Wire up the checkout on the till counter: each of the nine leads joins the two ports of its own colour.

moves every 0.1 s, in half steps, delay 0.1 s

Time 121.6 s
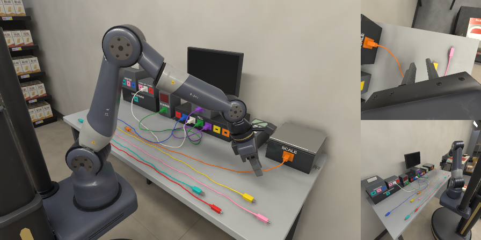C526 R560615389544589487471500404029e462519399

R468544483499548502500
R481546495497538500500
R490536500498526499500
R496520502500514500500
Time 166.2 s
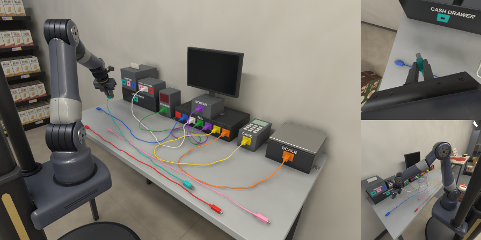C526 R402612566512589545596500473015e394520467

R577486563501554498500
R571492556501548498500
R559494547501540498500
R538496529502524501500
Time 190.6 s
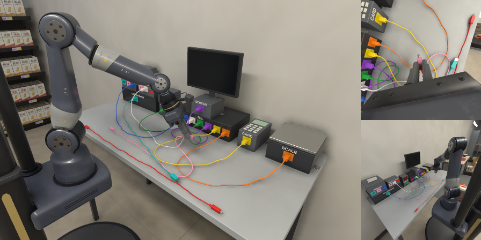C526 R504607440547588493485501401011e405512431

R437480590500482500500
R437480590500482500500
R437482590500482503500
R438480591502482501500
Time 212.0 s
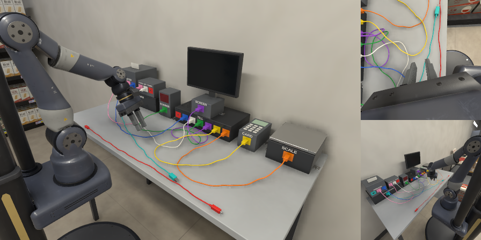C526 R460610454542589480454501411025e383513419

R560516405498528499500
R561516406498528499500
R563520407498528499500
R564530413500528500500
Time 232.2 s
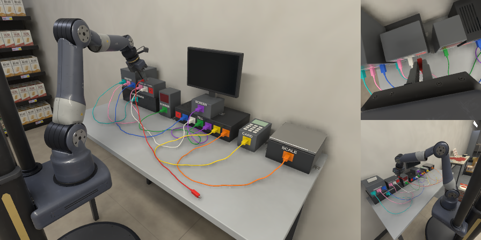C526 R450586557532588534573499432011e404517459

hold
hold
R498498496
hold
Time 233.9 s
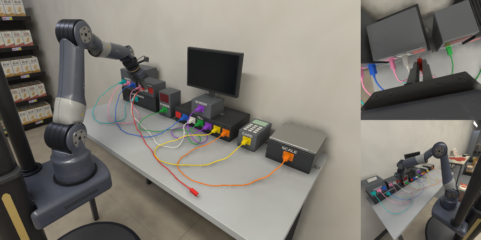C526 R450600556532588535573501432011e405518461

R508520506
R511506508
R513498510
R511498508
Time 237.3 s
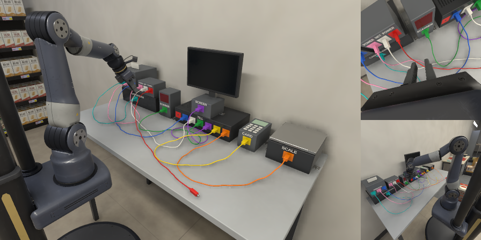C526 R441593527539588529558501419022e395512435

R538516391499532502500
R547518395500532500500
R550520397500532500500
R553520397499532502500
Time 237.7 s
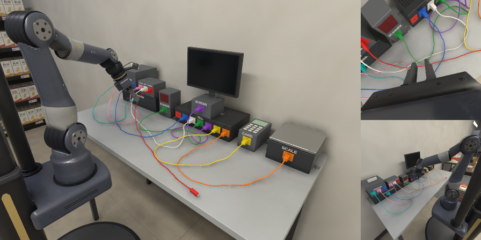C526 R449597500545588518535501406022e389512419

R553518397497532500500
R554518398498532499500
R554520398500532500500
R553520397500532500500
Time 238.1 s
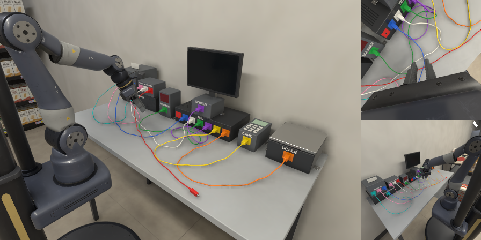C526 R460602478547588507512501401022e383513417

R554518398498532499500
R554518398497532500500
R554520398499532502500
R554520398500532500500
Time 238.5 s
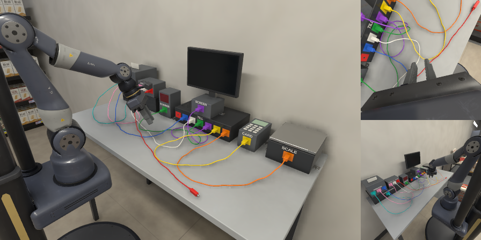C526 R470605458547588497491501400022e381513420

R553518400498532499500
R554518398498532499500
R556518397498532499500
R554518398498532499500
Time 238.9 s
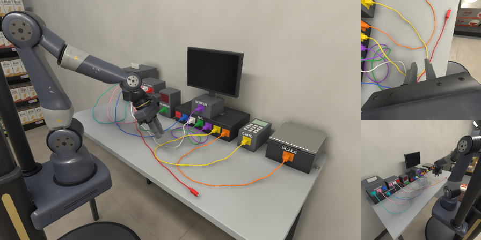C526 R482610433544589485465501406022e390512428

R554520398497532500500
R556520399497530500500
R555524401500530500500
R558534406500530500500
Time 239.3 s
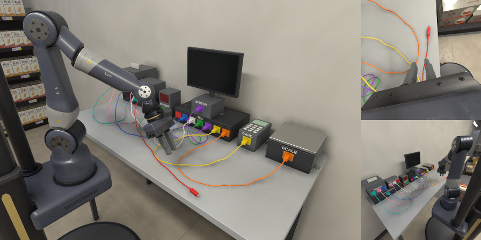C526 R493615411539589474444500417022e406512428

R558544416498530499500
R552550431498526499500
R542546451498518499500
R529532472498510499500
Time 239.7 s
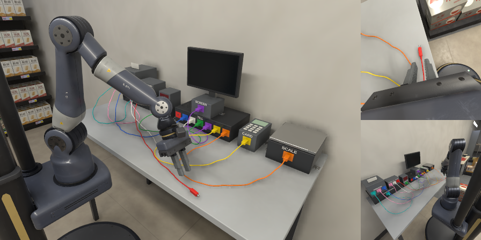C526 R504624395533589467429501430022e424517424

R515520486500506500500
R506508495
hold
hold
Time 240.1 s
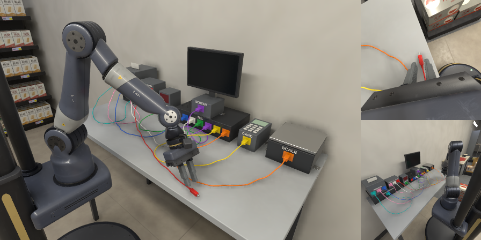C526 R507628392531589466426500433022e428519423

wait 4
R500500503
hold
hold
hold
R504512495498506499500
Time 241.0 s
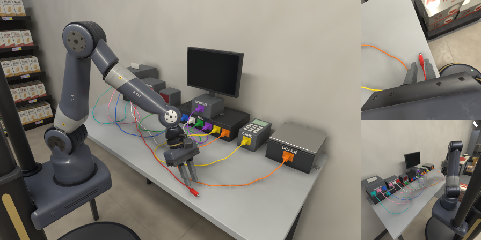C526 R508628392531589466426500433022e428519423

R510524490498510499500
R512528491499508502500
R506524495
R502522497500502500500
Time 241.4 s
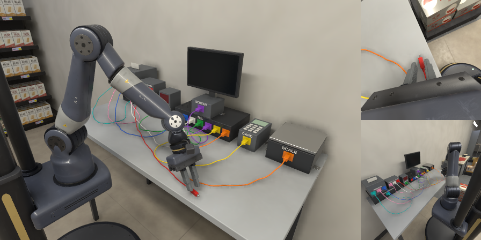C526 R510633390529588464422500437022e433521422

R500520497
hold
R500502500
hold
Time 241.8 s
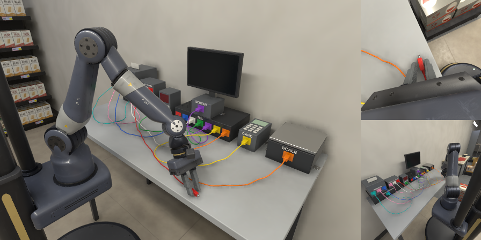C526 R510636390529588463422500437022e436523421

R500500500500500500478
hold
hold
hold
hold
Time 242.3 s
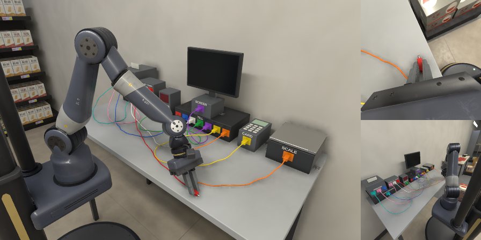C526 R510636390529588463422500437011e437523421

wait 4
R499492502500498500500
R498466503500494500500
R494442511500486500500
R486436542500474500500
R476444575500462500500
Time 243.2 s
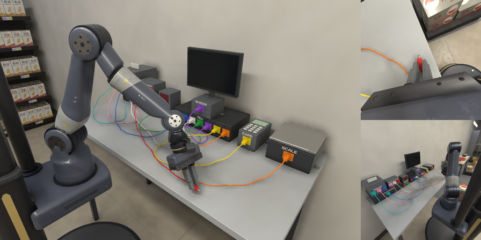C526 R509628392532588466427500431011e427518424

R469460594500458500500
R466474605501456498500
R464482608501454498500
R464484608502454501500
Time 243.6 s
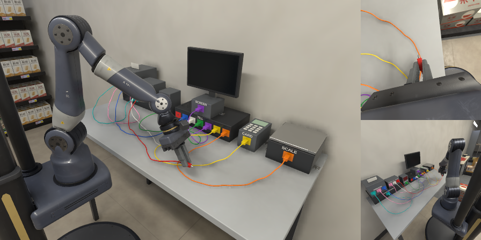C526 R503620411541588476449500414011e415514428

R465484609502454501500
R464484611502454501500
R465484609502454501500
R465484609502454501500
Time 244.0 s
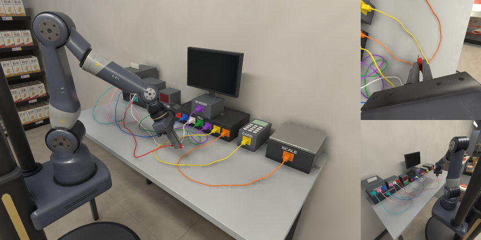C526 R495616438547588493486499401011e401512430

R465484609502454501500
R464484611502454501500
R463484612502452501500
R466484612502452501500
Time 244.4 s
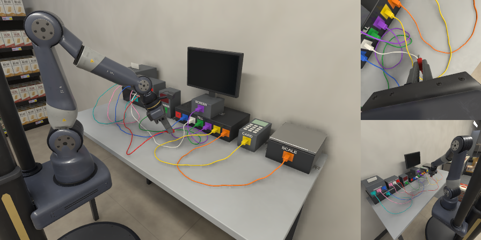C526 R488613459546588507517499401011e397512430

R474484614502456501500
R485486616503458500500
R499492617502462501500
R513496615502468501500
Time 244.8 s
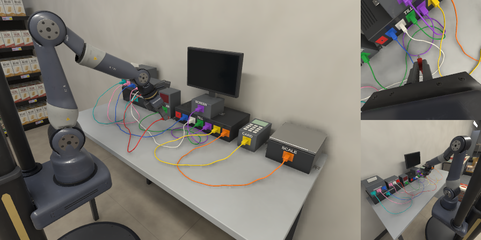C526 R482609486540588524551500414011e401512434

R526498615500472500500
R532500607501474498500
R531500591503480500500
R526500572502484501500
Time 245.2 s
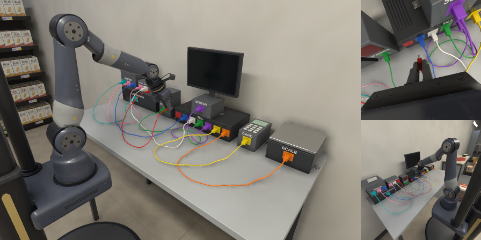C526 R488609510535588531568499427011e413515446

R515500549500490500500
R508500526501494498500
R504498508
hold
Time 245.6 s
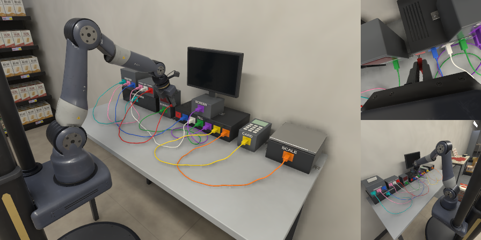C526 R491609520532588534573500431011e417517450

hold
hold
hold
hold
hold
R500498497
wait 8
R500520497499500502500
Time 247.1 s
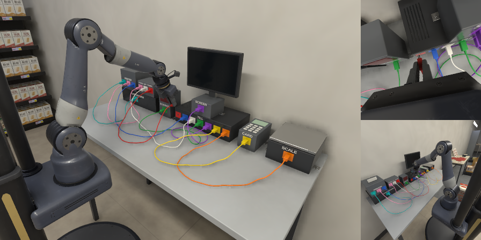C526 R491609519532588534573500432011e417517450

R500542497
R497560498499500502500
R497566498499498502500
R498556499
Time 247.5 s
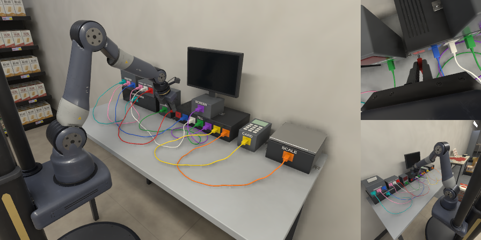C526 R491619519531589533573500432011e420519453

R502536501
R505518506
R510506510499500502500
R510500510
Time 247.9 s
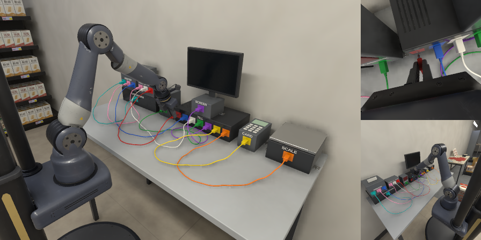C526 R492627521530589533574500432011e425522457

R510498510
R513498512
R516498515
R520498520
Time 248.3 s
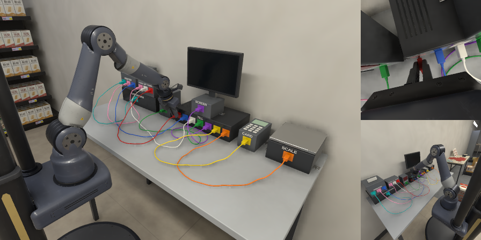C526 R494626523529590532574500432011e427523459

R524500525
R522500521
hold
R515500514
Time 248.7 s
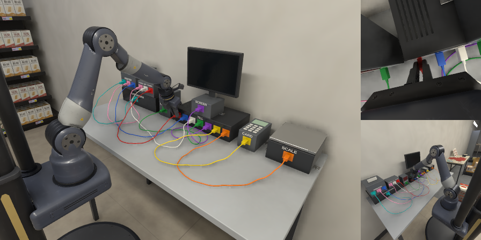C526 R495626523528591531574500432011e428524460

R508498509
R502498501
R496498495
R496498495
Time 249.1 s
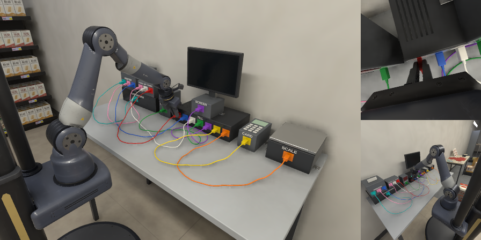C526 R495627524530590532574500432011e427524459

R496498495
hold
hold
R498498496500500500510
R500498497500500500511
